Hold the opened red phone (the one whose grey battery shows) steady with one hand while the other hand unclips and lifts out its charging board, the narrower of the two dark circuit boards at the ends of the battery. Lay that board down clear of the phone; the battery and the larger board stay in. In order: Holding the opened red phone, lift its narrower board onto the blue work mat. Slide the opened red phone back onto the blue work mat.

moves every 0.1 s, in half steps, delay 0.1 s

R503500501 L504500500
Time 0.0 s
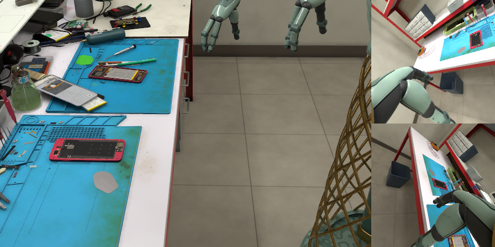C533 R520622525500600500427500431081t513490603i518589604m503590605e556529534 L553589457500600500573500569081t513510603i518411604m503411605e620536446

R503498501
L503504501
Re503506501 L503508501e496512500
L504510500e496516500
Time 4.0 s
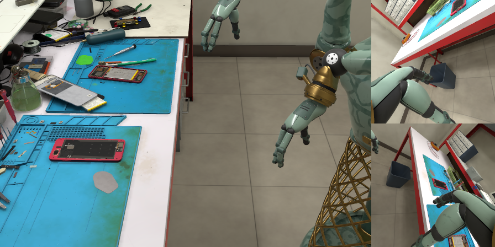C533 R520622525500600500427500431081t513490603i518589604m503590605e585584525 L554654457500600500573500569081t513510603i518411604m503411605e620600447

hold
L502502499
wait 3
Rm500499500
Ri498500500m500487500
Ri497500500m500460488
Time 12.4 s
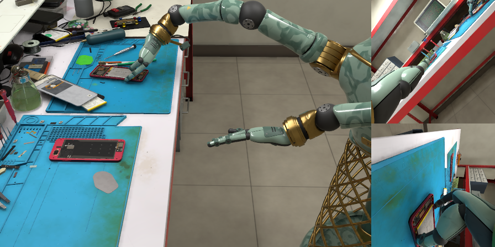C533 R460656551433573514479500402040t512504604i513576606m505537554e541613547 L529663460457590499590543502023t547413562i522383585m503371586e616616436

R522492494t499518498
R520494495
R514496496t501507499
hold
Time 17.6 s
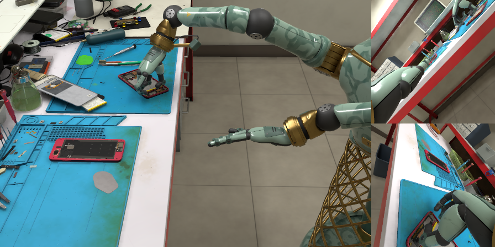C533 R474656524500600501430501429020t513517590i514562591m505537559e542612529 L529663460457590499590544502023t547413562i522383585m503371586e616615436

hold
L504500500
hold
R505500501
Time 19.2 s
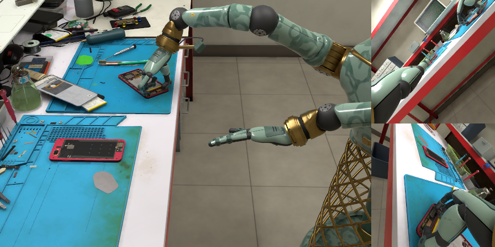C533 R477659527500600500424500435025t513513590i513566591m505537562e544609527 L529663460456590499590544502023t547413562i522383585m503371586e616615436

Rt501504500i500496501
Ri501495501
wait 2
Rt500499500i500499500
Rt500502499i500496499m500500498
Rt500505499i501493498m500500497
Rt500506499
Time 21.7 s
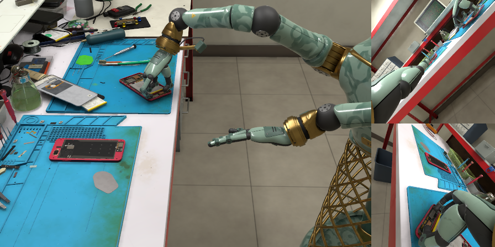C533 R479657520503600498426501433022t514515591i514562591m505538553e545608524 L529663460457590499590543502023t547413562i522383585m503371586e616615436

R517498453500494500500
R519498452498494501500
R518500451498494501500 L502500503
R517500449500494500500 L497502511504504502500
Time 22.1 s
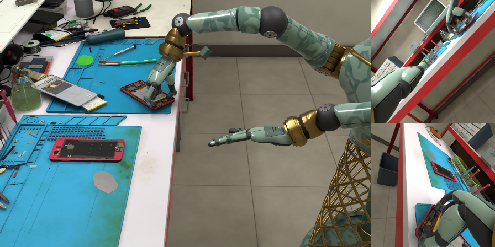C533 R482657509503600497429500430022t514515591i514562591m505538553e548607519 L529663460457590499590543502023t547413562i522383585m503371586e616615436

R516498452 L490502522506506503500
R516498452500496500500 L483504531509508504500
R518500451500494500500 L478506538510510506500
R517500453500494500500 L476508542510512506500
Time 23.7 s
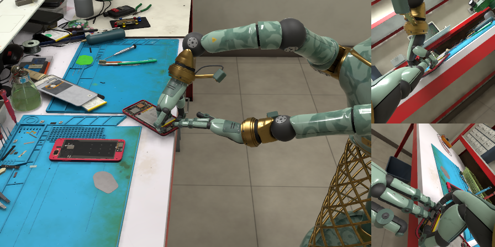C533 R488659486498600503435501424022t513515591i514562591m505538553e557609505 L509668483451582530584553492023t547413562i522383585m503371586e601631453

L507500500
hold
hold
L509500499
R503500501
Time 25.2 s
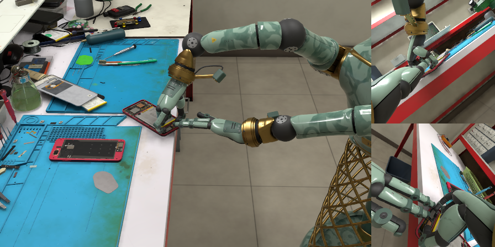C533 R488659486498600503435501424022t514515591i514562591m505538553e557609505 L509668483451582530584553492023t547413562i522383585m503371586e601631453

L499506503
L494510506
L494510506e490522519
L499510503e494522510
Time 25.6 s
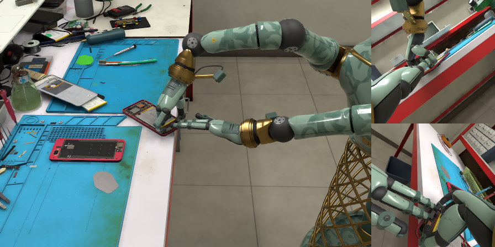C533 R488659486498600503435501424022t514515591i514562591m505538553e557609505 L508669484451582530584553492023t547413562i522383585m503371586e600632455

L504512500e497520502
R503500501 L506510499e496518500
L504510500e498518504
R505500501 L504510500i500498497e498518501
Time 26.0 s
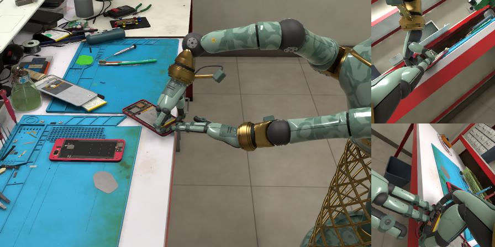C533 R488659486498600503435501424022t514515591i514562591m505538553e557609505 L507671484451582530584554492024t547413562i522382584m503371586e600635456

L505508501i500498497m500500499e497516502
Li500498497m500501501e498512501
R503500501
Li500499498
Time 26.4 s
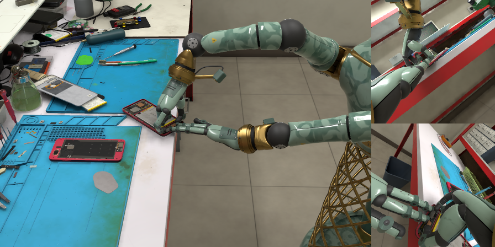C533 R488659486498600503435501424022t513515591i514562591m505538553e557609505 L507672484450581530584554492026t547413562i523379582m504369583e600636456

Li499499497m500503504
Li499499497
L505506501i499500498m500504504
L507508500i499499497
Li499500498m499504505
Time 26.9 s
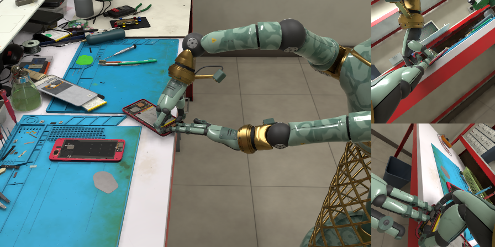C533 R488659486498600503435501424022t513515591i514562591m505538553e556609505 L507673484450581529584554492026t547413562i523379581m504369583e600637456

L505506501i499499497
R503498501 Li499499497
Li499499496m500505506
R503496501t500508497i501492498 Li499499496m500505506
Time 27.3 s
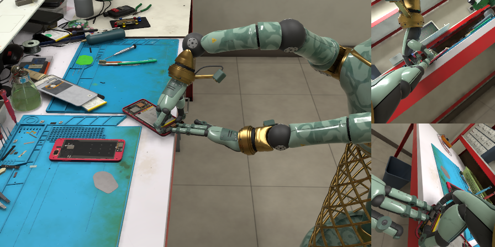C533 R488659486498600503435501424022t513515591i514562591m505538553e556609505 L507673484449581529583555493027t547413562i523378579m503368582e600637456

Li499498495
Li500500499m500506507
R505496501 Li500502504m501506506
Li500503506
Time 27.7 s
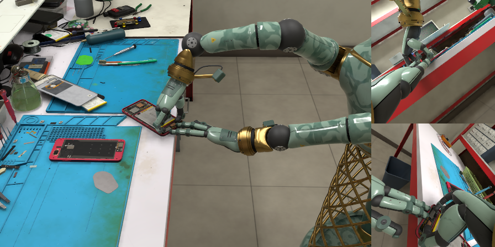C533 R488659486498600503435501424022t513516591i514562592m505538553e556609505 L507674483450581530584554493027t547413562i522376575m503370584e600637456

R504496500 Li500503505m501506506
Li500504505m501506506
Li501502503m501506506
Li501502503m501506506
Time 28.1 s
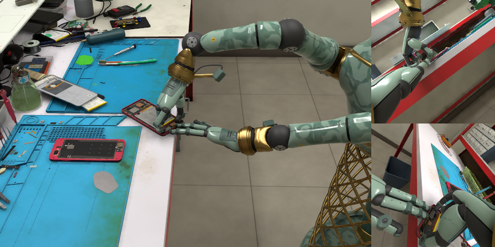C533 R488659486498600503435501424022t513516591i513563592m505538553e556609505 L507673483449581530583555493026t547413562i522378579m503371585e600637456

Li501503503m501506506
R504500500 L511500503i501503504
R504502500 L514494504i501503504m501506506
R503506498 L511488503i501503504
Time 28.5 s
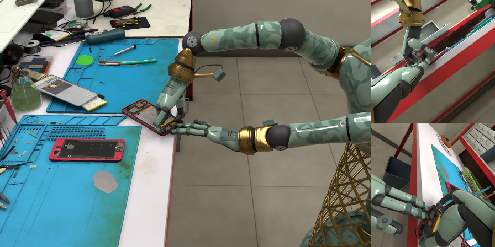C533 R488659486498600503435501424022t513516590i513563592m505538553e557609505 L507673483449581530583555493025t547413562i522379580m504372586e600636455

L506482503499502498500i500503503m500504504
R503506498 L500482500499508498500i500500499m500502502
L496488493498514497500m500498499
L498496489498512497500i500498497
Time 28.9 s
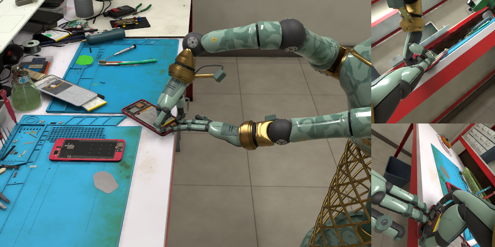C533 R488659486498600502435500424022t513516590i513563592m505538553e556609505 L507670484451582530584554490020t547413562i523382584m503377592e600635455

Lm500496496
L504500500m500497496
hold
hold
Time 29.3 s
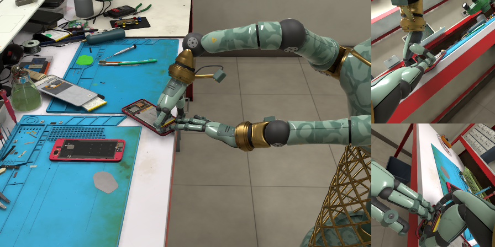C533 R488659486498600502435500424022t513516590i513563592m505538553e556609505 L507670483454583532584552485024t547413562i523380581m504373588e599639456

hold
hold
hold
L504498500
hold
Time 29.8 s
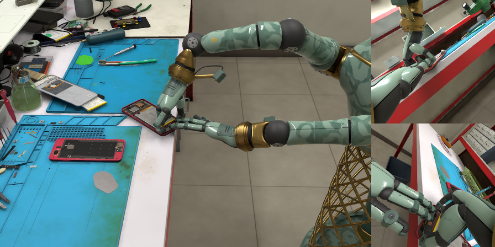C533 R488659486498600502435500424022t513516590i513563592m505538553e556609505 L507670483454583532584552485024t547413562i523380581m504372586e599639456

L505498501
Rt502507498
hold
Rt502509498i502490496 L505502501
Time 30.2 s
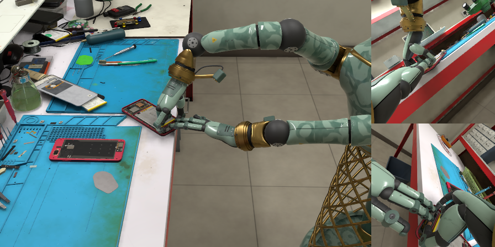C533 R488659486498600502435500424022t513516590i513563592m505538553e556609505 L506669483454583532584552485024t547413562i523380581m504372586e599639456

Rt502510498 L505506501
Rt501506499i501494498e494504501 L505508501e500522504
Rt500501500i500500501 L504510500
R504504500t499499500i499502501 L505510497
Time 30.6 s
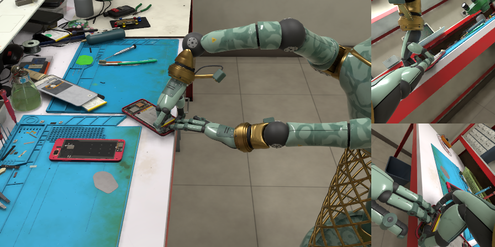C533 R488659486498600502435500424022t514516591i514562591m505538553e556609505 L506671483454583532584552485024t547413562i523380581m504372586e599641457

R504502500t499497500i499503501 L507510500m499501501
R504500502 L508510502m499501502e498516501
R503500505503498501500i500503500 L506508503i499501501m498501502e500518504
L505508501i499501501e500516507
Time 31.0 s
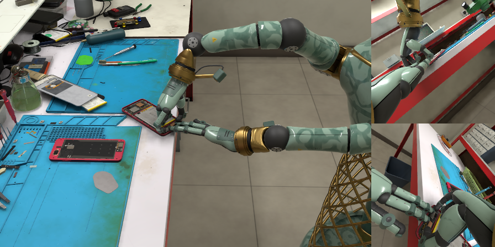C533 R488659486498600503435501424025t513513591i513564592m505538553e556609505 L506673483454582532584553485027t547413562i523379579m505368582e599644457

R502500503i500502500 L507506500i499501502m498503504e500510504
L507504500501500497500i499501502
Lm498505506
Rm500499502 Li499503504
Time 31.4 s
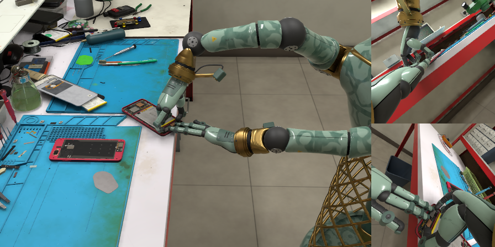C533 R488659487498600504435501424027t513513591i513566592m505538553e556609505 L506673483453582533583553485028t547413562i523377578m505367581e600646457

Li499504505m497506507
Lm497507508
Lm497507509
Li499504505m497508509
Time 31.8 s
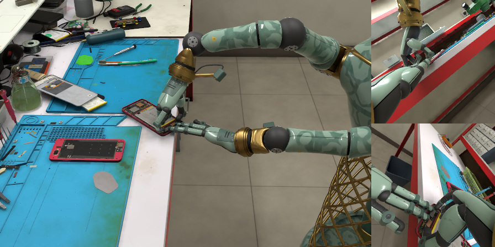C533 R488659487498600504435501424026t513513591i513566592m505537555e556609505 L506673483453582533583553485027t547413562i523378580m504368582e600646457

Ri499499500
R502502499 L507504500
R502504499502500499500 L505502501i499503503m498509509
R502506499 L507500500m498510510
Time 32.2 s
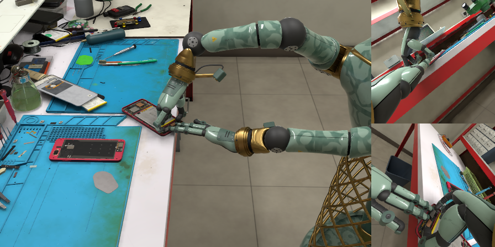C533 R488659487498600504435501424026t513513591i513566592m505537555e556609505 L506673483453582533583554485026t547413562i523379581m504369583e600646457

L508502498m498510510
Rt501500500 Li499503503
hold
Lm498509510
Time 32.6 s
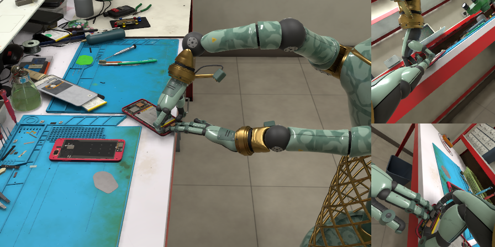C533 R488659487498600504435502424026t513513590i513565591m505537555e556609505 L507672483453582533583553485025t547413562i522380582m504371585e600645456

Rt501505500i500495500m500500508
hold
R501504502m500500506 Lm498510509
Ri500500501 Li500501502m498510509
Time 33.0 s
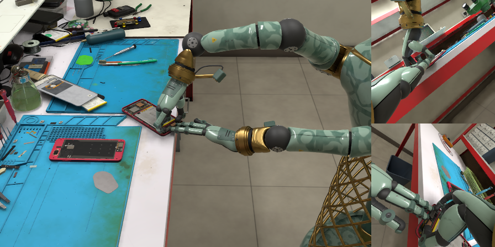C533 R488659486498600504435502424021t513516590i514563591m505536562e556609505 L507672482453582533583554486024t547413562i522381582m504371585e600646456

Rt500499500i500498500
Rt500502500i501495499m500500498 Li500501501
R503504501t500505499i501492498m500500497 Lm501507506
Ri501492498 L506504503i500501500m501506506
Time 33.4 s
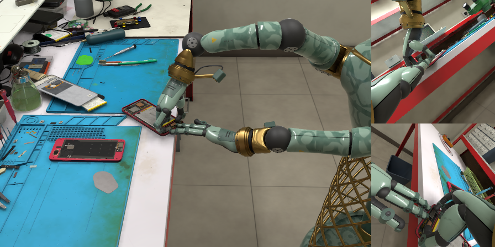C533 R488659486498600504435502424022t513516590i514563591m505537561e556609505 L507672482453582533583554486023t547413562i522381583m502374589e600646456

Rt501508498i501491498m500500497 Lm501506505
Rm500500497 Lm501505505
Lm501505504
Rm500500497
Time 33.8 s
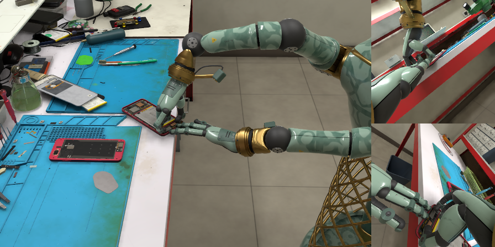C533 R488659486498600504435502424021t513516590i514563591m505537558e556609505 L507672482453582533583554486023t547413562i522381582m502374588e600646456

Lm502504504
hold
Rm500500498
R501502502 Lm502504504
Lm502503504
R502500503m500501499
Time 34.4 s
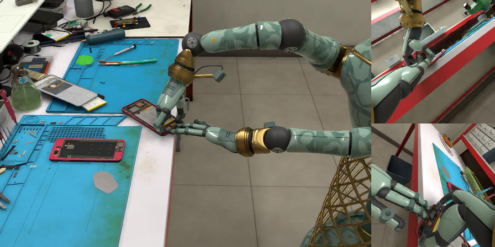C533 R488659486498600504435502424022t513516591i514563591m505537554e556609505 L507672482453582533583553486023t547413562i522381582m503373588e600645456

R504498502 Lm502502503
R503498501 L506502506
R503498501 Lm502503503
Lm502502501
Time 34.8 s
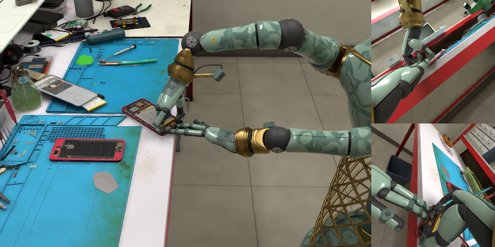C533 R488659487498600504435502424022t513516591i513563592m505538553e556609505 L506672482453582533584553486024t547413562i522381582m504372588e600645456

R504496500 Li500500501m502501501
R504494500
R503492501 Li500500501m501501501
Li500499500m501501501
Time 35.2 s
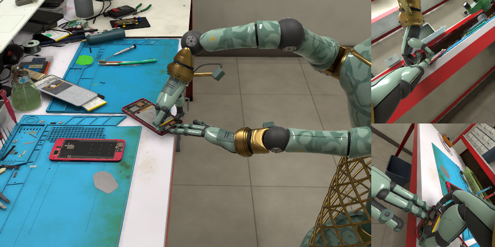C533 R488658487498600504435502424022t513516591i513562592m505538553e556609505 L506673482453582533584553486025t547413562i522379582m505372586e600645456

hold
hold
Li500500501
Li500499499m500502502
hold
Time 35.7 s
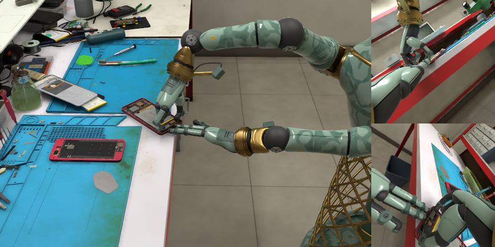C533 R488658487498600504435502424022t514516591i514562592m505538553e556609505 L506673482454583533584552486025t547413562i522380582m505371586e600645456

hold
Li501499499m500501501
hold
R502496503
R499488510500502500500
R497486515 Li500501500m499502502
R499492510500502500500
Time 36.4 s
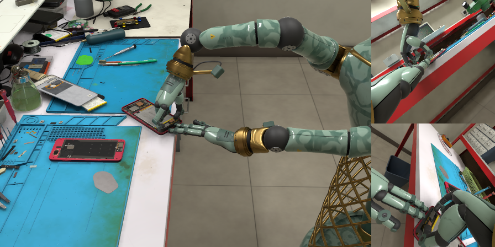C533 R487657488498600504435502424022t514516591i514562592m505538553e556608506 L506673482454583533584552486025t547413562i522378580m504371585e600645456

Li501500499e502514503
R504500500 Li501501500
R500494516500502500500 L511498498i501500500
R489482548498506501500 L518496499i500501501m500502502e505504481
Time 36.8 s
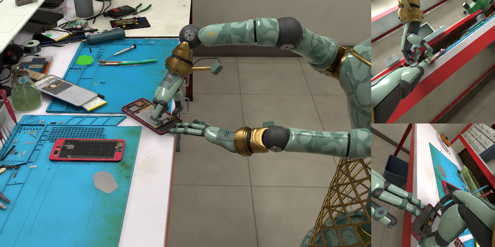C533 R487656489499600504434502425022t514516591i514562592m505538553e555608507 L506673483454583533584552486025t547413562i523379580m504371586e600647456

R483478574498510501500 L524492498497498499500i499501502e511498466
R483482583500512500500 L532488495495494499500i499500501m500502502e513480455
R485488587500512500500 L542484492494490497500m500500501e521464449
R488490588498512501500 L552484486493486495500m500498499e525466447
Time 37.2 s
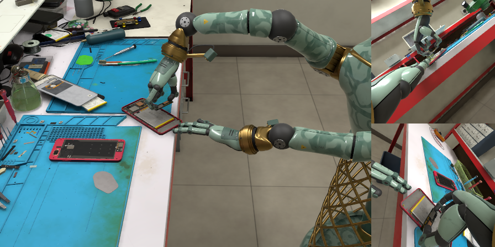C533 R483652503499600504430502429022t514516591i514562592m505538553e552606513 L510671481454584530585551486024t547413562i522380581m504373587e602644449

R490494587500512500500 L555484480491484496500m500498498e527482450
R491496588500512500500 L554484473488482495500
R493498587500512500500 L550484471488482495500m500499498
R495498588500510500500 L547486470488484495500m500498497
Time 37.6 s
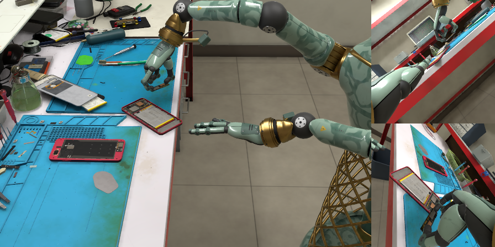C533 R480651522499600502423501436022t514516591i514562592m505538553e548605523 L520668476454587518587548492024t547413562i522379581m504372588e608639438

R496500590500510500500 L546488469488484495500m500498497
R498502589500512500500 L545490467488484495500
R500504588498512501500 L542490469490486494500
R502508587498512501500 L537492472494490497500
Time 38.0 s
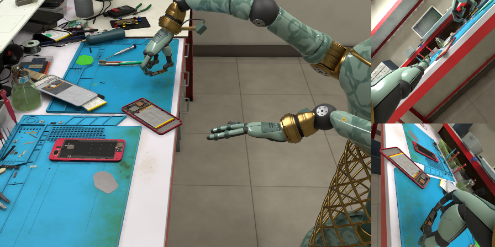C533 R478651542500600501418501442022t514516591i514562592m505538553e545606534 L530665469455589504589545500024t547413562i522379581m504373589e614636431

R503510581500512500500 L526496481
R505512573500510500500 L513500490497498499500
R506516559500506500500 L505500497499500498500
R507520544500504500500 L503500501
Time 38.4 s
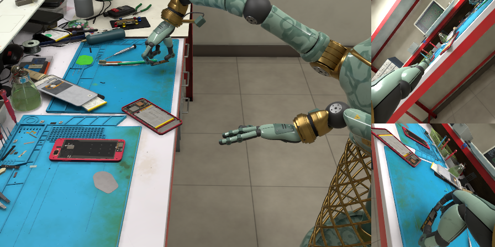C533 R478653560500600500414500449022t514516591i514562592m505538553e543609546 L535664464456590499590544502024t547413562i522379581m504373589e618634428

R508520530
R506516515
R505514504
R504512500
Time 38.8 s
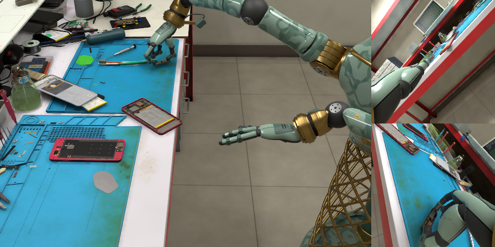C533 R479657567501600500413500451022t514516591i514562592m505538553e542612551 L535664464457590499590543502024t547413562i522379581m504373589e618634428

R504510500
R504506500
R504504500
hold
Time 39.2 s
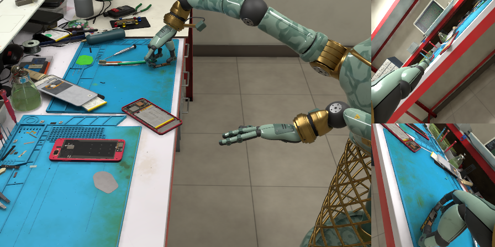C533 R479659567500600500413500451022t514516591i514562592m505538553e542612551 L535664464457590499590543502024t547413562i522379581m504373589e618634428

hold
hold
hold
L498500501
hold
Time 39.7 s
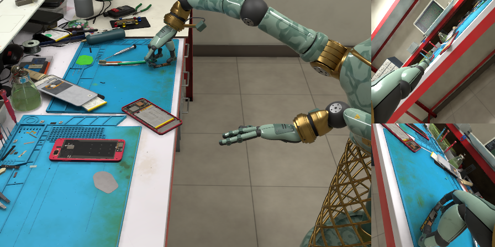C533 R479659567500600500413500451022t514515591i514562592m505538553e542613551 L535664464457590499590543502024t547413562i522379581m504373589e617634428

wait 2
Rt500504499i501495499
Rt500501500i500499500
Rt500499500i500501500
Rt500497500i500503500
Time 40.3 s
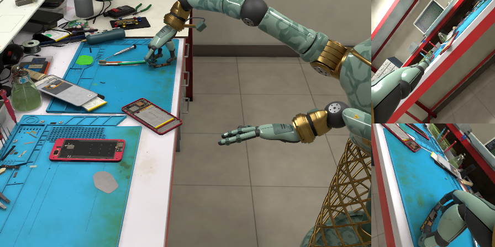C533 R479659567500600500413500451022t514515591i514562592m505538553e542613551 L534664464457590499590543502024t547413562i522379581m504373589e617634428

Rt498496500i499504500
R503502498
Rt498497500i499503500
Ri500503500
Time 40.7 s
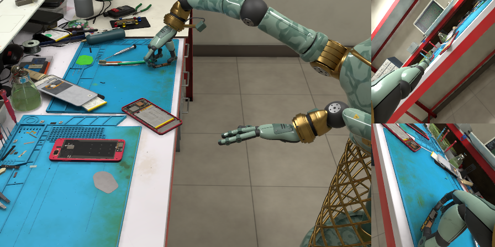C533 R479659567500600500413500451027t512512591i513565591m505538553e542613551 L534664464457590499590543502024t547413562i522379581m504373589e617634428

R503498501i500502501
R504492500t502498500i500502501
R507480492t502499500 L503500501
R510468478500496500500t501501500i500499500m500499504
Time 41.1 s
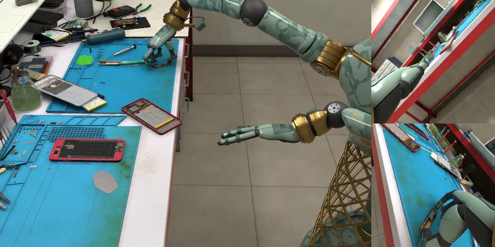C533 R479659567501600500413500451030t512510591i513568592m505538553e542613551 L534664464457590499590543502024t547413562i522379581m504373589e617634428

R514464453500494500500t500503500m500499509
R521470424500492500500t500506499i501494498m500499508e518464443
R524476401500492500500t500501500i500497500m500500506e524460430
R527482394500490500500t500504499i500496499m500500502
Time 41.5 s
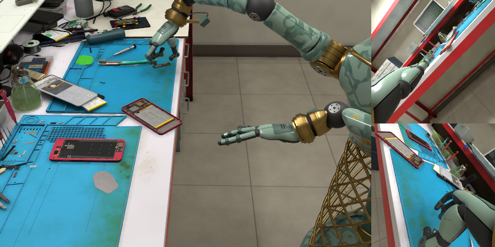C533 R481652554500600500415501447024t513514590i514564591m505536561e545606543 L534664464457590499590543502024t547413562i522379581m504373589e617634428

R524490394500490500500t501510498i501491498m500500498
R522494395500490500500t500501500i500499500m500501500
R522496395498490501500t500498501i499503501m500500501
R522496395497490499500
